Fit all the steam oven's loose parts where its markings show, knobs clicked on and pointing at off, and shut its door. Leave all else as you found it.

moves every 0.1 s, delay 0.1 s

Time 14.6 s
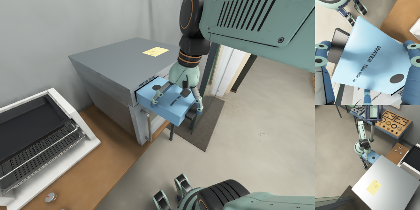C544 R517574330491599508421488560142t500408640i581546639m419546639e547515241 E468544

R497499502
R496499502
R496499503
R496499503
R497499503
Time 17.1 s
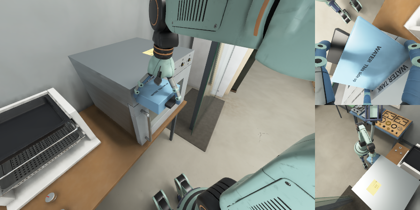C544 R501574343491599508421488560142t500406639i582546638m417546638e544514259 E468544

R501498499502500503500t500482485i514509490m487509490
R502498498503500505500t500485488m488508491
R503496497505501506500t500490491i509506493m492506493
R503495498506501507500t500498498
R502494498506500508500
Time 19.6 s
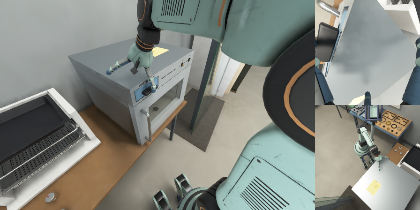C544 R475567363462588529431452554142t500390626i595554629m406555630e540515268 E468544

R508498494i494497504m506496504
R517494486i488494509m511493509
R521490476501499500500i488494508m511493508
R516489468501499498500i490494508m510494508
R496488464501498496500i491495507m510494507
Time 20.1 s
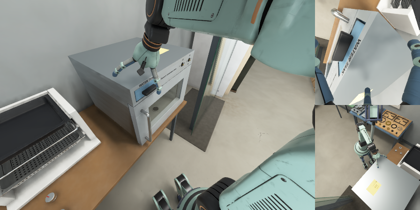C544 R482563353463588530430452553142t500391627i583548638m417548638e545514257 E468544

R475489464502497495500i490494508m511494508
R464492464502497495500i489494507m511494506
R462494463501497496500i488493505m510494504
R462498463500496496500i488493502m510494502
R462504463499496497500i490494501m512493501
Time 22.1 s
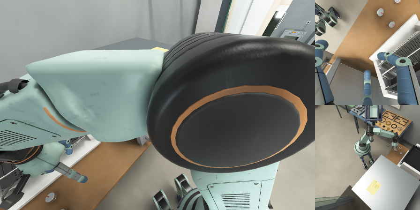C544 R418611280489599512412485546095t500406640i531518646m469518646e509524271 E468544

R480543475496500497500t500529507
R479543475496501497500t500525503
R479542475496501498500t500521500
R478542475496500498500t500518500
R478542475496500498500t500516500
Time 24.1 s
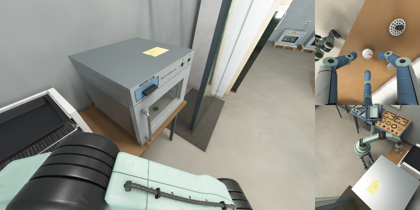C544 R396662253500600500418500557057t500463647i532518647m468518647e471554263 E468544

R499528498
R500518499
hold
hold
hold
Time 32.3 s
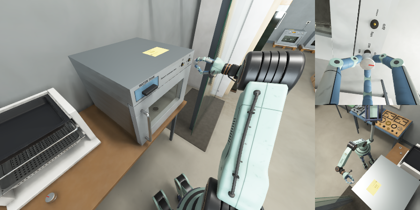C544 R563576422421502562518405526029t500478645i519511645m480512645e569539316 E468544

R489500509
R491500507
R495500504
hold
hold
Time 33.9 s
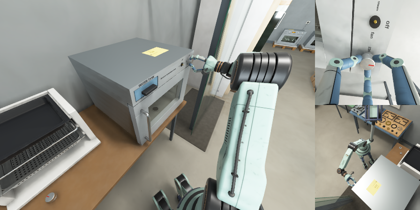C544 R555577428421503561519406529029t500477645i519511644m481512645e566541320 E468544

R488500510t500528484i467481476m533480476
R486500512t500529484m534480475
R485500513t500531482i465481474m535480473
R497502503t500533480i463480471m537479471
R497501502500500500500t500534479i462480469m538479469
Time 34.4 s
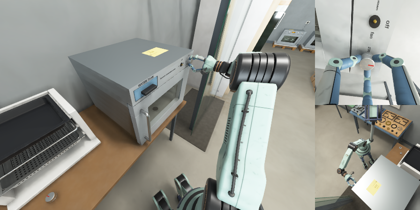C544 R555576429421503561519406530029t500476645i519510644m481511644e565541321 E468544

Ri462479469m538478469
hold
hold
hold
R497500502
R499500501
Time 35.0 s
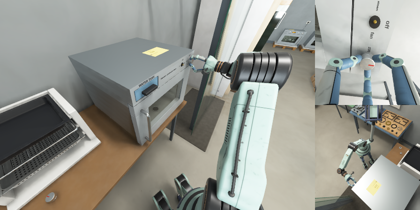C544 R556576428421503561520407530029t500477645i519510644m481511644e566541319 E468544

R501500499
R502500498
R502500498
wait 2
Rt500518492i478488488m522487488
R502500499t500501500i499500500m501500500
R501500499t500498500i501501500m499501500
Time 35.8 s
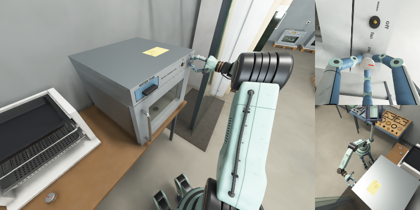C544 R557576427421503561520406529030t500476645i520511645m480511645e567541319 E468544

R501500499t500496500i503502500m497502500
R505500496t500489500i509506500m491505500
R510500492t500482501i517510501m484509501
R515500488t500487501i514508501m487508501
R518500486i508505501m492505501
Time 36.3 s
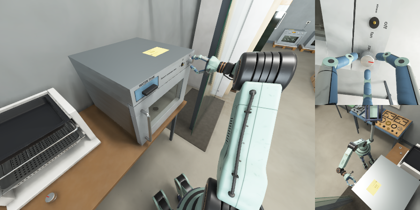C544 R560576425421503561519406530057t500462646i531518646m469518646e567540318 E468544

R518500486
R515500487t500499500
R509500493
hold
hold
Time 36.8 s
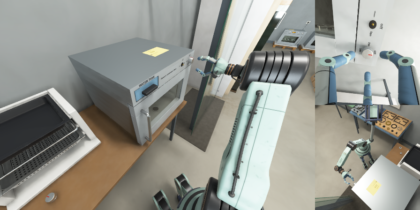C544 R567576419421503561519406529067t500458646i536521646m464521647e570539316 E468544

hold
R495495490497498499500t500505500i496498500m504497500
R490490478494496497500
R485485467493494496500t500504499i495497499m505497499
R479482460491492496500t500515496i480489494m520489494
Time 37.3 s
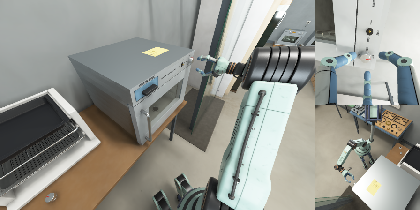C544 R564574412419508558516408536060t500462646i533519646m467519647e569536312 E468544

R474481460490490495500t500506499i493496498m508496498
R469481461491489495500t500498501i503502501m497502501
R466482463492488495500
R463482464492487495500
R462482467492486495500
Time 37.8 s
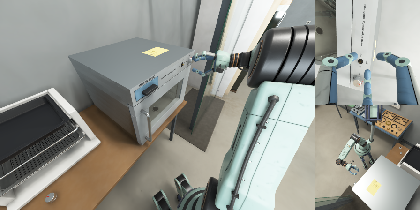C544 R548564390411524539499414551054t500464646i530517646m470517646e558524298 E468544

R460483469493486495500
R459484470494486495500
R457484469494485495500
R458485471495485495500
R458485472496485495500
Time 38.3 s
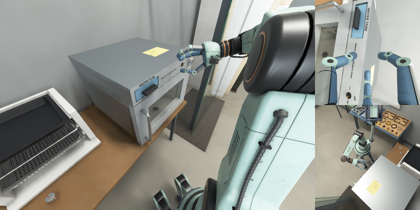C544 R525555372407536512477422558057t500463646i532518646m468518646e547519288 E468544

R456486471496485495500
R456487471496486495500
R456488471496486495500
R457489471496486495500
R456492471496487495500
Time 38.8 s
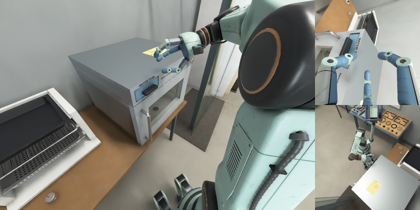C544 R499548354413546481452431554057t500463646i532518646m468519646e540517279 E468544

R455493471496487495500
R456496471497489495500
R456499472497490495500
R455503472497492495500
R454507473496493494500
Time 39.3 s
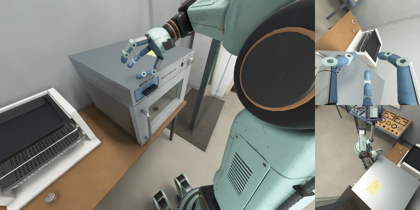C544 R474547337424553461435440546057t500463646i532518646m468519646e538516275 E468544

R455511473496495493500
R456515475497497493500
R457520475497499492500
R458524476497501491500
R460528478497502491500
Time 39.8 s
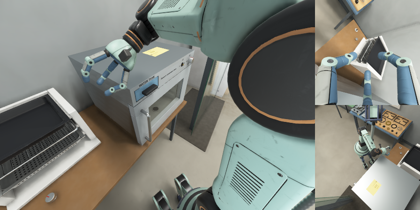C544 R450556321436561454424454546057t500463646i532519646m468519646e536517276 E468544

R462532479498504491500
R465536480499505490500
R467538480500506489500
R469540481500506489500
R470542482501507489500
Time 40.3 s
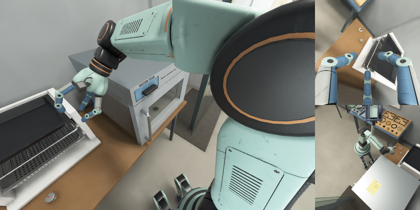C544 R433573311444571457421469552057t500463646i532519646m468519646e531518278 E468544

R472543483502507490500
R474544482503507490500
R474545483503507490500
R474544483503507490500
R474544482504507490500
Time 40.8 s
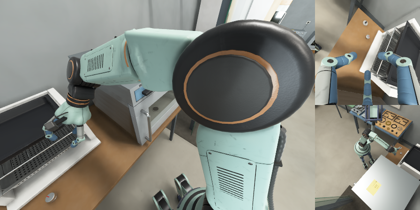C544 R418598301455583466423483561057t500463646i532519646m468519646e521521281 E468544

R473543481504506491500
R472542481504505492500
R470542481504506491500
R468540481504506491500
R468537480504505492500
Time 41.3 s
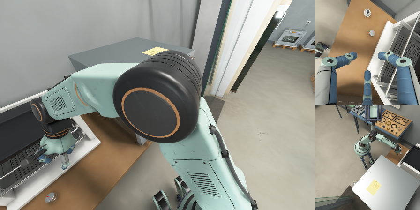C544 R403622291468592477428492569057t500463646i532519646m468519646e503530282 E468544

R466537479504505491500
R464536478504506490500
R464535476505508489500
R466533475506509489500
R469530475507509489500
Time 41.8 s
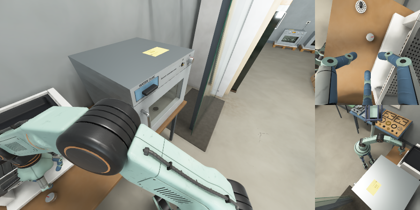C544 R383644277487599490437500578057t500463646i532519646m468519646e473555275 E468544

R474524477507509490500
R483517482506508492500
R490510488505506495500
R495504494503503498500
R499501498
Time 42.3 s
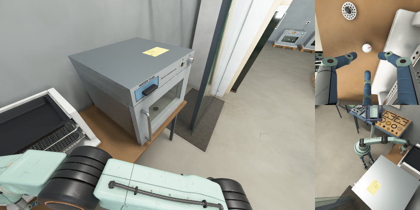C544 R375652269500600500447500585057t500463646i532519646m468519646e461574267 E468544

hold
hold
hold
hold
R499500501
hold
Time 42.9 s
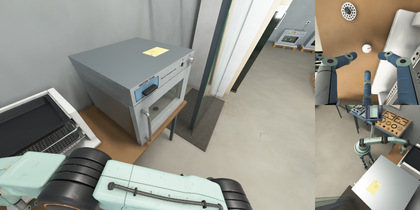C544 R375652269500600500447500585057t500463646i532519646m468519646e461575266 E468544

hold
hold
R500514498500506500500
R499529496500511500500
R499536495500511500500
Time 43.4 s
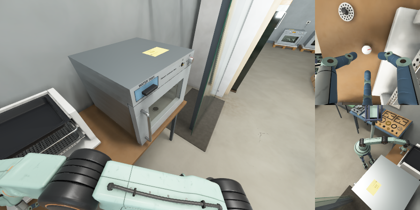C544 R374657268500600500452500588057t500463646i532519646m468519646e460576266 E468544

R499537496500509500500
R499532498500506500500
R500524499
R500513500
hold
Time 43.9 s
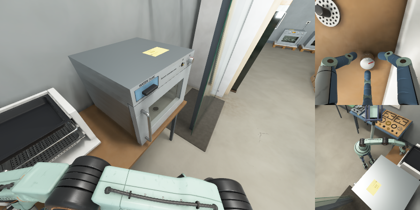C544 R374673267500600500462500593057t500463646i532519646m468519646e457585265 E468544

hold
hold
Rt500511500i491494500m510494500
hold
Rt500512500i490494500m510494500
Rt500504499i495497499m506497498
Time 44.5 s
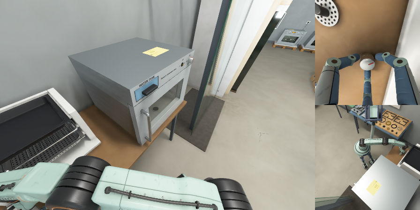C544 R374673267500600500462500593038t500474646i524513646m477514647e457585265 E468544

Rt500517493i479488490m521488489
Rt500525487i470483481m531482480
Rt500520491i476487486m524485486
Rt500522489i474486483m527483483
Ri474486484m526484484
Rt500521490i475486485
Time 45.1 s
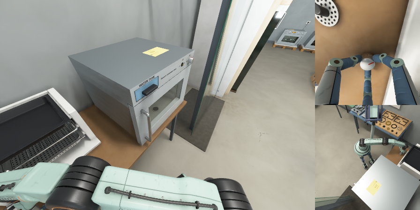C544 R374674267500600500462500593030t500477645i520511645m480512645e457585265 E468544

Rm525484485
R500493500t500520490i476487486
R500482500
R504470504500500501500
R511462510499500502500t500522489i475486484m526484483
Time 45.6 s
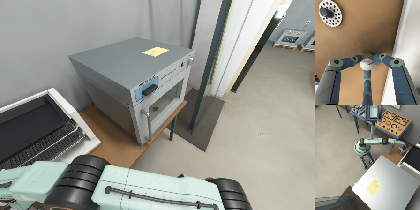C544 R374668267500600500462500593030t500477645i520511645m480512645e458583265 E468544

R519457517499499503500t500524487i471484481m529482480
R525459521499499503500t500527485i468483478m532480477
R529459521498499504500t500528484i467482476m534479475
R530459519498499504500
R530457518497499504500t500528484
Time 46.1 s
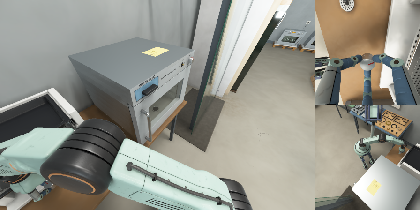C544 R386646277493600498461499592029t500477645i519511645m480512645e471557272 E468544

R530457516497499504500
R529457514497500504500
R529457514497500503500
R530456515496500503500
R530456515496501504500
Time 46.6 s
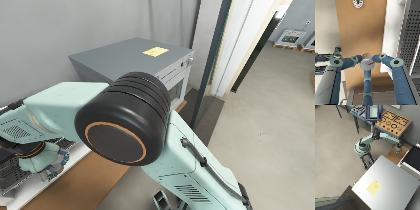C544 R402622285484598492460501592029t500477645i519511645m480512645e492535277 E468544

R529457515496500504500
R529458515496500504500
R530458516496500504500
R531458516496500504500
R531459516496500505500
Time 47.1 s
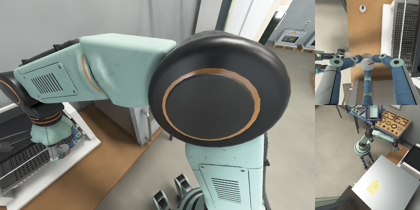C544 R418598294475596485461504592029t500477645i519511645m480512645e514523278 E468544

R531459517496500505500
R531459518496500505500
R531461519497499505500
R532462520498499506500
R532464520498500506500
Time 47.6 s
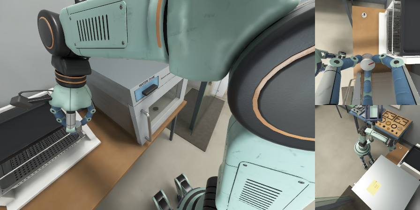C544 R437573305464591478459506591029t500477645i519511645m480512645e535516273 E468544

R533465522498499506500i467481475m533478474
R534466524499499506500
R535469526500500506500
R535472528500500507500
R536476530501500507500
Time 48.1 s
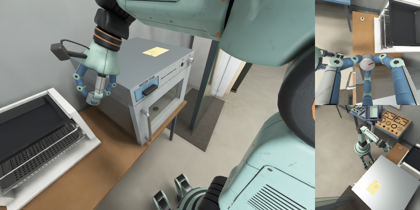C544 R454557317454585476458503591029t500477645i519511645m480512645e541515268 E468544

R537480533502500507500
R537484534502501506500
R538488536502501506500
R539493537502502507500
R540497538503503507500
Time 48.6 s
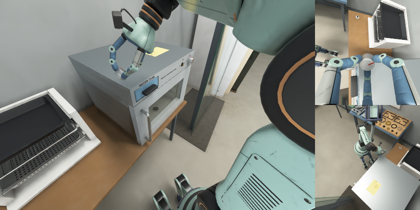C544 R475547336442578479459494591029t500477645i519511645m480512645e540515267 E468544

R540500537503503507500
R541502536503504507500
R542505535504505507500
R543507534504505508500
R543509532504505509500
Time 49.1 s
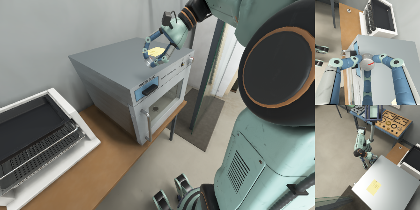C544 R497547356429570489468482593029t500477645i519511645m480512645e539516275 E468544

R544510530505505509500
R545511528506506509500
R545513527507507510500
R545515526508508511500
R545515524508508511500
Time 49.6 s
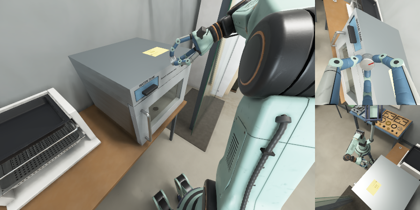C544 R524553373416553507485465593029t500477645i519511645m480512645e546519288 E468544

R545516522509509512500t500526485i470482478m532480477
R542517521510510512500t500521490i476486485m525483484
R538518519510511511500t500520490i477487486m524483485
R534518517510511511500
R529518516510511511500m525483485
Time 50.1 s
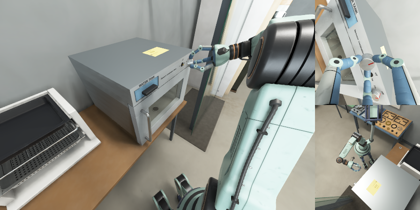C544 R545561385410533529509450586030t500477645i519511645m479511645e554522294 E468544

R525519516510512510500
R520521515510512509500
R517522514509513509500
R509521515508513509500
R500521518507512508500
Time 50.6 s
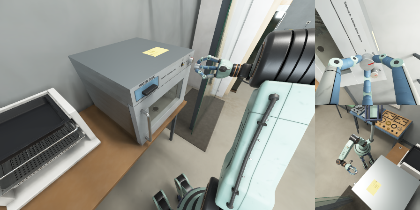C544 R557571394416508553538440570030t500477645i519511645m479511646e561526300 E468544

R491515519505509505500
R484506517t500522489i476484484m527483482
R485501511t500525487i472482481m531481479
R493499504t500526486i471482479m532480477
R499499501t500528484i469481477m534479475
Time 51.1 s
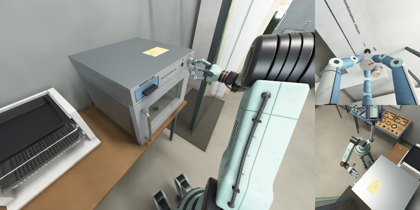C544 R552576402421500562549439562030t500477645i519511645m479511645e560528304 E468544

Rt500523489i475484484m528482482
Rt499520490i478486486m525484485
hold
R500500499
R501500499
R501500499
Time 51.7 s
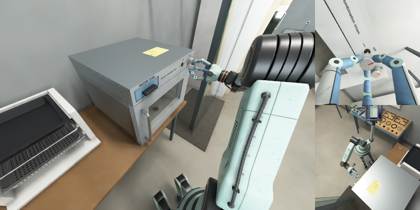C544 R552576402421500562549439562030t500477645i519511645m479511645e559528304 E468544

hold
hold
R495500504498500502500
R490500508496500503500
R487500510496501502500
R488499510497501501500
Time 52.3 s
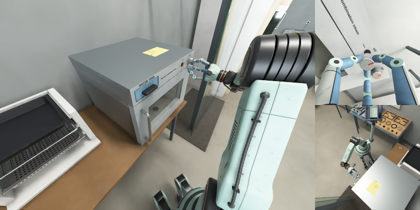C544 R550576404421500561550442564030t500477645i519511645m479511645e559528305 E468544

R490499508498500501500
R492500506t499523488i474484483m529482481
Rt499526485i471482479m532480477
R499500501t499529484i468480476m535479474
hold
